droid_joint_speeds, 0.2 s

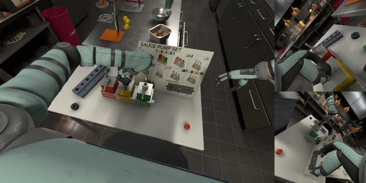R joints 35 69 -29 98 129 -86 -25, 441 -299 287, 0 0 -100, 26 97 0, 44, tips 12 11 105, 18 67 106, 3 67 106. L joints 69 36 -80 90 122 -145 -141, 443 179 186, 0 0 -100, 4 -100 0, 38, tips 13 -13 104, 20 -63 105, 5 -64 105. Torso joints 386. Base. Head 14 57. Camera 70 16 704, 51 13 -85, 24 -97 0

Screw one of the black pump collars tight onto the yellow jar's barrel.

[0.00, 0.00, 0.00, 0.01, 0.00, 0.00, 0.00, 0.45, 0.000, 0.000, 0.000, 0.000, 0.000, 0.000, 0.000, 0.000, 0.000, 0.00, 0.00, 0.00, 0.01, 0.00, 0.00, 0.00, 0.71, 0.009, -0.040, -0.020, -0.005, 0.020, -0.010, 0.000, 0.020, -0.010, 0.000, 0.000, 0.000, 0.00, 0.00, 0.00]
